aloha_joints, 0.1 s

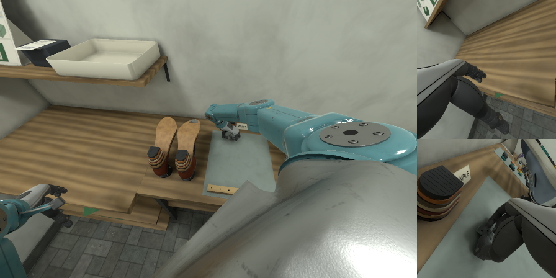R joints 60 41 -82 42 64 -92 151, 420 -511 -3, 0 0 -100, -82 -57 0, 10, tips 17 28 107, 18 63 108, 7 43 74. L joints 25 9 -15 120 4 -101 17, 482 184 187, 0 0 -100, -100 0 0, 96, tips 15 12 123, 21 -106 124, 4 -106 125. Torso joints 356. Base. Head -42 49. Camera 109 -52 627, 48 -44 -76, -67 -74 0
[0.435, 0.156, -0.255, 2.093, 0.070, -1.761, 0.304, 1.00, 0.015, 0.012, 0.123, 0.021, -0.106, 0.124, 0.004, -0.106, 0.125, 1.048, 0.707, -1.438, 0.729, 1.118, -1.605, 2.642, 0.11, 0.017, 0.028, 0.107, 0.018, 0.063, 0.108, 0.007, 0.043, 0.074, 0.356, 0.000, 0.000, 0.000, -0.739, 0.859]

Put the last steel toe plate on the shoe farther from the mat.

[0.435, 0.156, -0.255, 2.093, 0.070, -1.761, 0.304, 1.00, 0.015, 0.012, 0.123, 0.021, -0.106, 0.124, 0.004, -0.106, 0.125, 1.051, 0.720, -1.436, 0.752, 1.118, -1.615, 2.649, 0.10, 0.017, 0.027, 0.106, 0.018, 0.062, 0.107, 0.007, 0.043, 0.072, 0.356, 0.000, 0.000, 0.000, -0.737, 0.859]
